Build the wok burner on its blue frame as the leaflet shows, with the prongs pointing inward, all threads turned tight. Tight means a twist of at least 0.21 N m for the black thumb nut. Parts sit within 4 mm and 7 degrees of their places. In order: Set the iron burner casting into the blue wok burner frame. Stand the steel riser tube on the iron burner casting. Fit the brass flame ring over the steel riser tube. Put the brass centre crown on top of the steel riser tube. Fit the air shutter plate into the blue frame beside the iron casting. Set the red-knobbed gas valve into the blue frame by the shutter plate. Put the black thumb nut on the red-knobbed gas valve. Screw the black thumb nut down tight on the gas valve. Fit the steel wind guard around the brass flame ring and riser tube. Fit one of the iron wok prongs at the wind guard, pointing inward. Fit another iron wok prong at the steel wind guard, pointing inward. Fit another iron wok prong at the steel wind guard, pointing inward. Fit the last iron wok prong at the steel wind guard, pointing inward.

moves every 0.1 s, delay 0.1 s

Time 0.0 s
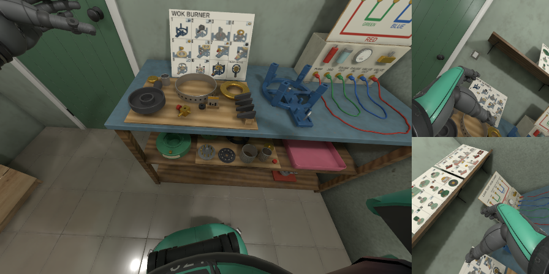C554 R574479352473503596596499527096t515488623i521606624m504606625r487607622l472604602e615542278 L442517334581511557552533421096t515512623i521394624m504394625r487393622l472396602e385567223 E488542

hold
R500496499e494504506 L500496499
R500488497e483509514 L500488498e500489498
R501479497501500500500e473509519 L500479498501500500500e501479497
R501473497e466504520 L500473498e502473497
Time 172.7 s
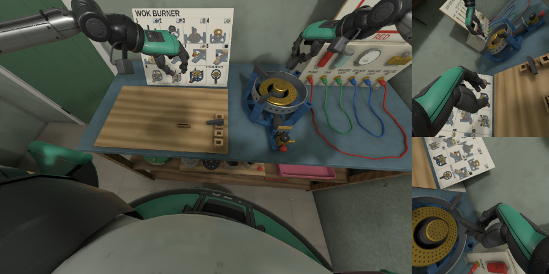C563 R585577371512596527440485579007t515536624i523558625m506558625r490542556l478541551e614543259 L476572347508595531408518467020t514471624i524435626m506436625r490460566l478461559e382527276 E514557

R527519512502492499500
R513513506
R504504502501498500500
hold
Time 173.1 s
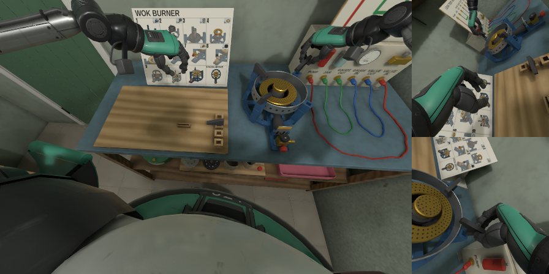C563 R595583375509595530433484572007t515536624i523558625m506558625r490542556l478541551e611546262 L476572347508595531408518467020t514471624i524435626m506436625r490460566l478461559e381527276 E514557

hold
R501502499499499501500
R501505499498498503500
R501506500
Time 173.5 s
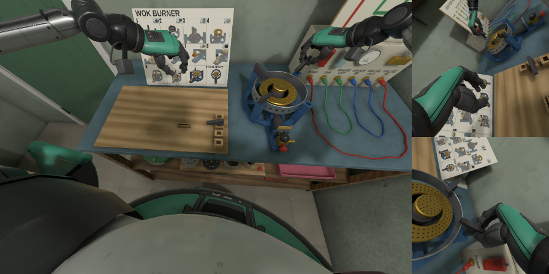C563 R595583375508595530432483571007t515536624i523558625m506558625r490542556l478541551e611547262 L476572347508595531408518467020t514471624i524435626m506436625r490460566l478461559e382527276 E514557

R500503500
R500501498
R501500497
R500501499499500499500
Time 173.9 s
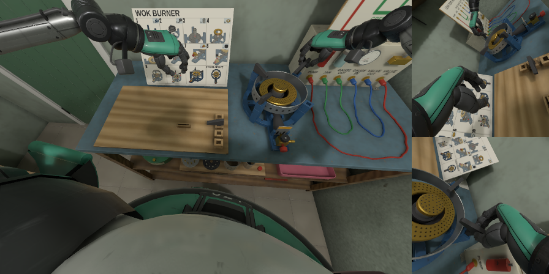C563 R595585375506595529432483571007t515536624i523558625m506558625r490542556l478541551e610547262 L476572347508595531408518467020t514471624i524435626m506436625r490460566l478461559e382527276 E514557

R499501501498499498500
hold
R500500500
hold
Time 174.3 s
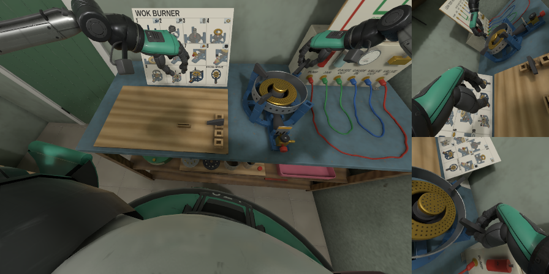C563 R595586375507596528431485570007t515536624i523558625m506558625r490542556l478541551e610547263 L476572347508595531408518467020t514471624i524435626m506436625r490460566l478461559e382527276 E514557

hold
hold
R497504503495501496500t501516495r500501500
R495509506490501492500
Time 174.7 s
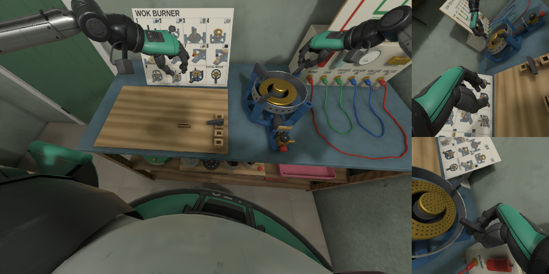C563 R595586375507596528431485570007t515536624i523558625m506558625r490542556l478541551e610547263 L476572347508595531408518467020t514471624i524435626m506436625r490460566l478461559e382527276 E514557

R495511505492500493500
R498511502
R500509499e500500500
R500505499t501513496i499494498m500495498
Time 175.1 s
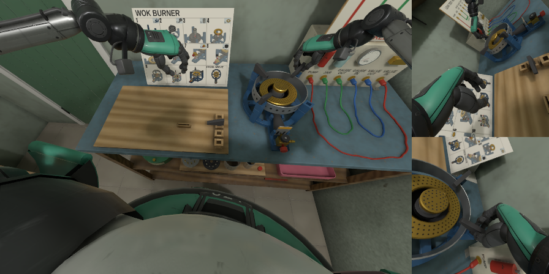C563 R594591376515597518430497572007t515536624i523558625m506558625r490543556l478541551e605546268 L476572347508595531408518467020t514471624i524435626m506436625r490460566l478461559e382527276 E514557

Rt500504499i500498500m500498500
Rt500499500i500501500m500501500
Rt500499500i500501500
Rt500498500i500502500m500502500
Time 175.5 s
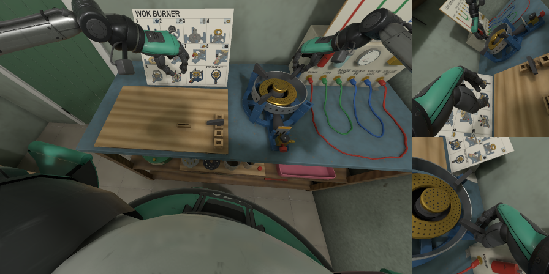C563 R594592376515597519430497572010t514534625i524559626m506559625r490543556l478541551e605546269 L476572347508595531408518467020t514471624i524435626m506436625r490460566l478461559e382527276 E514557

Ri500502500m500502500
hold
Rr500499502l500499502
R499497499r500498506l501498505
R495485497501501501500t501500500r500499504l500499504
R488472493502503502500r500497504
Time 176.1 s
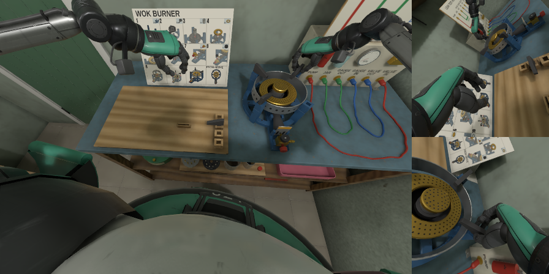C563 R594592376515597519430497572014t514533625i524561626m506561625r490542559l478540553e606546269 L476572347508595531408518467020t514471624i524435626m506436625r490460566l478461559e382527276 E514557

R475470484505507504500r500498503l500500502
R462477475508510506500r500499504
R453487469508512508500r500501503
R450492468507512509500l500500502
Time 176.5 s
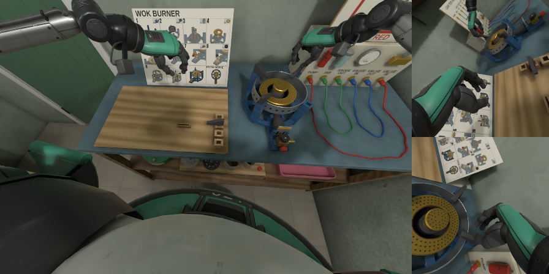C563 R585582371512596524437489577014t515532625i524561626m506561625r490539564l478540557e613544260 L476572347508595531408518467020t514471624i524435626m506436625r490460566l478461559e382527276 E514557

R449496468505512510500
R449498469504513510500
R449500470502513510500l501500501e501508494
R450503471500513510500
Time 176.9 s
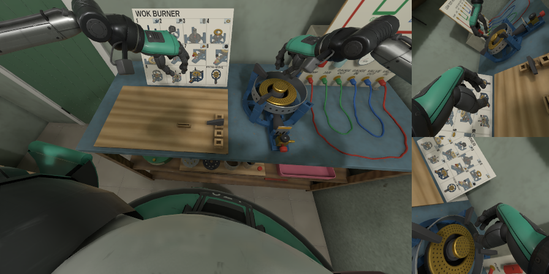C563 R565579358505595531454475585014t515532625i524561626m506561625r490540566l478540559e618547251 L476572347508595531408518467020t514471624i524435626m506436625r490460566l478461559e382527276 E514557

R451505471497513510500l501499501
R451506471495513509500
R451509472493513509500
R451512472492513508500
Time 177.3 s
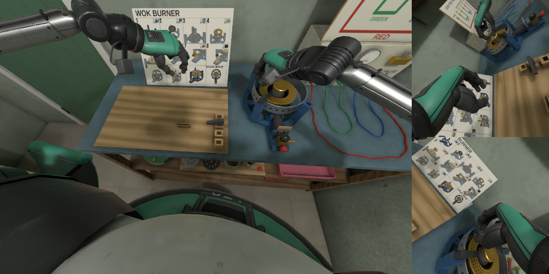C563 R544581346498596528474472592014t515532625i524561626m506561625r490540566l479539560e615552253 L476572347508595531408518467020t514471624i524435626m506436625r490460566l478461559e382527276 E514557

R452515472490513507500
R454518473489513507500e471518524
R457525476488512506500
R461531479488510505500
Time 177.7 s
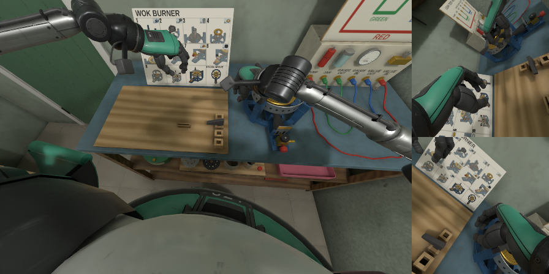C563 R525587334492598517494483598014t515532625i524561626m506561625r490540566l479539560e605561262 L476572347508595531408518467020t514471624i524435626m506436625r490460566l478461559e382527276 E514557

R472534484490507503500
R483532490494504502500
R493520495
R498508498
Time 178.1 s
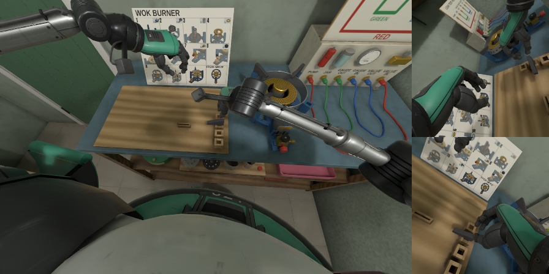C563 R513600327488599505505496600014t515532625i524561626m506561625r490540566l479539560e595568265 L476572347508595531408518467020t514471624i524435626m506436625r490460566l478461559e382527276 E514557

R500500500500500500500
hold
R500501500
R501507500
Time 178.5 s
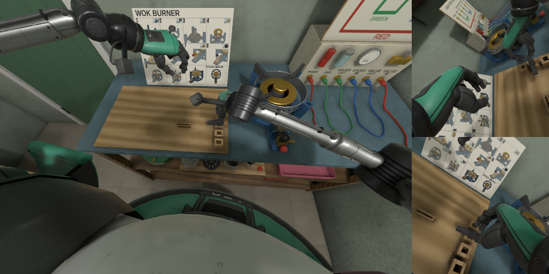C563 R512603326488599504506497600014t515532625i524561626m506561625r490540566l479539560e594569265 L476572347508595531408518467020t514471624i524435626m506436625r490460566l478461559e382527276 E514557

R501515500
R501521500e500504496
R500524500t500503500i500496500m500497500e500504496
R500518500t500506500i500494500m500495500
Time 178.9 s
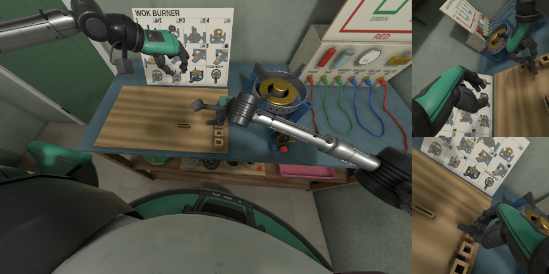C563 R512609326488599504506497600014t515533625i524561626m506561625r490540566l479539560e594571264 L476572347508595531408518467020t514471624i524435626m506436625r490460566l478461559e382527276 E514557

Ri500494500
R500502500t500504499i500497499m500499499
Rt501510496i499495497m500497497r500500498l500501498
Rt502517493i498493496m500494496r500500497l500500497
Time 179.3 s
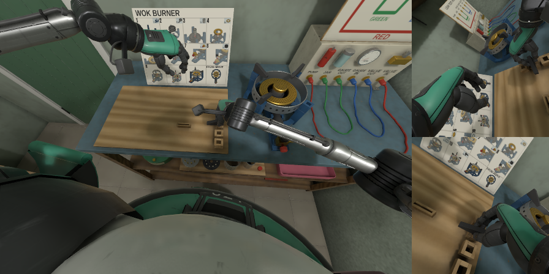C563 R512612326488599504506497600009t515534625i524558626m506558625r490540566l479539560e594572263 L476572347508595531408518467020t514471624i524435626m506436625r490460566l478461559e382527276 E514557

Rt502518493i498492497m500493497r500500497l501500497
Rt502517494r500500497l501500497
Ri498491497r500500497
Rr500500497l500500498
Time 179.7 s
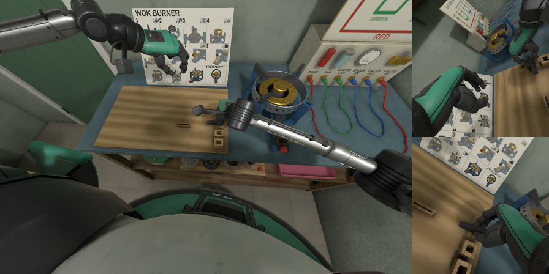C563 R512613326488599504506497600007t515536624i524558625m506558625r490540562l479539556e594572263 L476572347508595531408518467020t514471624i524435626m506436625r490460566l478461559e382527276 E514557

Rr500500497l500500498
hold
Ri499491497r500501498l500501498
hold
hold
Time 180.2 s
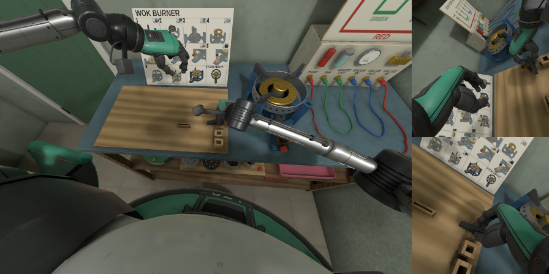C563 R512613326488599504506497600007t515536624i523558625m506558625r491540558l479540553e594572263 L476572347508595531408518467020t514471624i524435626m506436625r490460566l478461559e382527276 E514557

R501482500r499501499l500501499
R501463500
R504448501500501500500
R509445501500503499500r500501499l500501499e503480513
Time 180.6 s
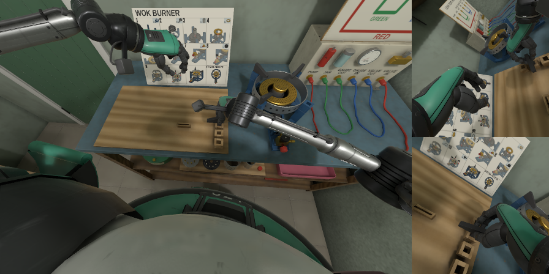C563 R512606326488599504506496600007t515536624i524558625m506558625r490541557l478541552e594570264 L476572347508595531408518467020t514471624i524435626m506436625r490460566l478461559e382527276 E514557

R520447502501506499500e509479509
R532454503501509498500e514480502
R543463503501512498500e519483495
R548467504501514498500
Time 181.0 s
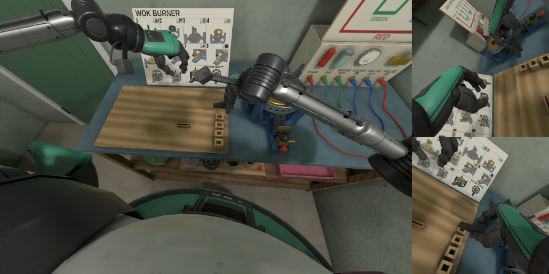C563 R520586327489599506514495599007t515536624i524558625m506558625r490542556l478542551e598562267 L476572347508595531408518467020t514471624i524435626m506436625r490460566l478461559e382527276 E514557

R552474504502515498500
R553478505502515498500
R555483505502515498500
R555486504503516498500e522487479
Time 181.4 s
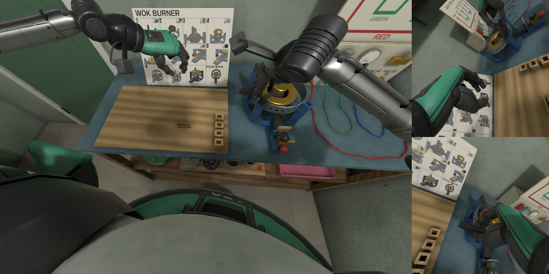C563 R540574329493599510533492594007t515536624i524558625m506558625r490542556l478542551e607557262 L476572347508595531408518467020t514471624i524435626m506436625r490460566l478461559e382527276 E514557

R556489504503516498500
R557493505503516498500
R557499505503516499500
R557504505504516499500
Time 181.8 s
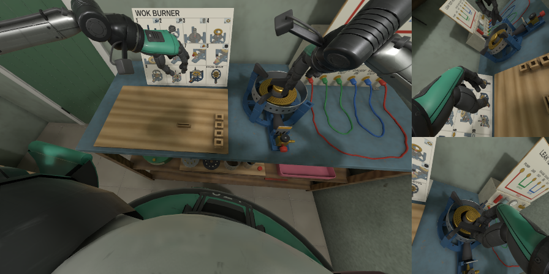C563 R560570331498599515550488586007t515536624i524558625m506558625r490542556l478542551e615553253 L476572347508595531408518467020t514471624i524435626m506436625r490460566l478461559e382527276 E514557

R554513504504516499500
R549521504504514499500e510497476
R535529502503510500500e506500481
R520530501502506500500e503503487
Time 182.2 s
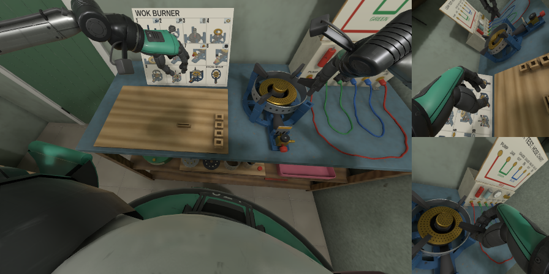C563 R586575334503598520569483570007t515536624i524558625m506558625r490542556l478542551e620551242 L476572347508595531408518467020t514471624i524435626m506436625r490460566l478461559e382527276 E514557

R508521500
hold
hold
hold
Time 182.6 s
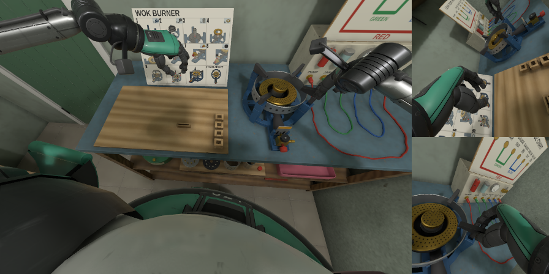C563 R591583334504598522573482566007t515536624i524558625m506558625r490542556l478542551e621552238 L476572347508595531408518467020t514471624i524435626m506436625r490460566l478461559e382527276 E514557

hold
hold
Rt503516494r500501500
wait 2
R499501500501502499500
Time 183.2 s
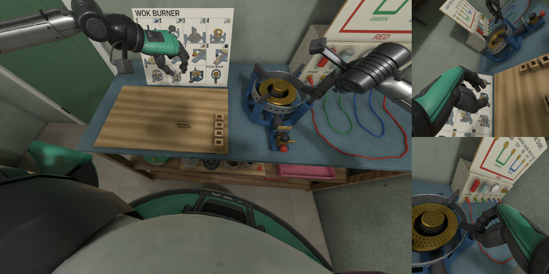C563 R591583334504598522573482566007t515536624i524558626m506558625r490543556l478542551e621552238 L476572347508595531408518467020t514471624i524435626m506436625r490460566l478461559e382527276 E514557

R499504499502503498500
R499505499502502499500
R500504499
R499502499
